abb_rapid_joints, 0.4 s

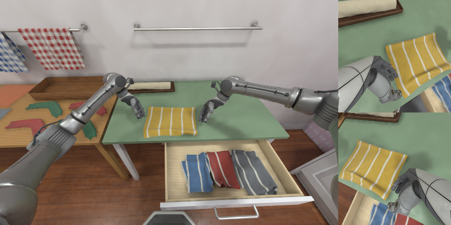R joints 65 58 -72 94 104 -66 55, 602 -193 888, -66 42 -62, 72 11 -69, 34, tips 14 26 134, 25 76 135, 7 76 135, -12 77 131. L joints 46 36 -31 86 77 -96 54, 633 165 888, -66 -42 -62, -71 11 69, 35, tips 14 -25 134, 25 -76 135, 7 -76 135, -11 -77 132. Torso joints 726. Base. Head 0 46. Camera 137 -1 1426, 69 0 -72, 0 -100 0
T_ROB_R: MoveAbsJ [64.8,57.8,-71.9,94.5,103.7,-65.7,54.9], vmax, fine, tool0;
T_ROB_R: g_MoveTo 34.3;
T_ROB_R: Set_thumb [14.5,25.6,134.1];
T_ROB_R: Set_index [24.8,76.1,135.4];
T_ROB_R: Set_middle [6.6,76.0,135.0];
T_ROB_R: Set_ring [-11.6,76.6,131.2];
T_ROB_L: MoveAbsJ [46.1,35.9,-30.9,86.3,76.9,-96.4,53.9], vmax, fine, tool0;
T_ROB_L: g_MoveTo 35.1;
T_ROB_L: Set_thumb [14.4,-25.2,134.0];
T_ROB_L: Set_index [24.7,-76.5,135.0];
T_ROB_L: Set_middle [6.5,-76.4,135.3];
T_ROB_L: Set_ring [-11.4,-77.2,131.7];
Set_torso [726.3];
Set_base [0.0,0.0,0.0];
Set_head [0.0,45.8];

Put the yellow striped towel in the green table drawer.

T_ROB_R: MoveAbsJ [65.9,60.2,-71.4,103.2,95.8,-62.8,49.0], vmax, fine, tool0;
T_ROB_R: g_MoveTo 41.5;
T_ROB_R: Set_thumb [13.6,20.9,134.1];
T_ROB_R: Set_index [24.8,80.3,135.4];
T_ROB_R: Set_middle [6.6,80.8,135.1];
T_ROB_R: Set_ring [-11.6,80.2,131.3];
T_ROB_L: MoveAbsJ [48.1,36.6,-32.5,90.5,73.4,-93.8,42.9], vmax, fine, tool0;
T_ROB_L: g_MoveTo 43.6;
T_ROB_L: Set_thumb [13.6,-19.8,134.0];
T_ROB_L: Set_index [24.7,-81.0,135.0];
T_ROB_L: Set_middle [6.5,-81.0,135.3];
T_ROB_L: Set_ring [-11.4,-81.7,131.8];
Set_base [0.1,0.0,0.0];
